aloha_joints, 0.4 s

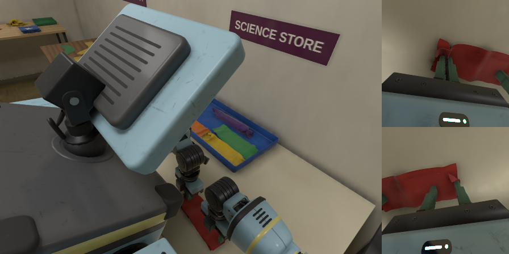R joints 94 38 -86 127 68 -94 92, 366 -135 19, 0 -3 -100, -9 -100 3, 42. L joints 110 18 -102 112 78 -81 89, 388 30 16, 0 2 -100, -11 -99 -2, 5. Torso joints 387. Base. Camera 75 -326 714, 52 59 -62, 76 -65 2
[1.926, 0.317, -1.779, 1.950, 1.356, -1.409, 1.559, 0.04, 1.643, 0.670, -1.496, 2.210, 1.193, -1.638, 1.605, 0.38, 0.387, 0.000, 0.000, 0.000]

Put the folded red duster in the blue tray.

[1.920, 0.318, -1.782, 1.946, 1.353, -1.403, 1.555, 0.04, 1.653, 0.678, -1.482, 2.222, 1.213, -1.651, 1.615, 0.42, 0.387, 0.000, 0.000, 0.000]
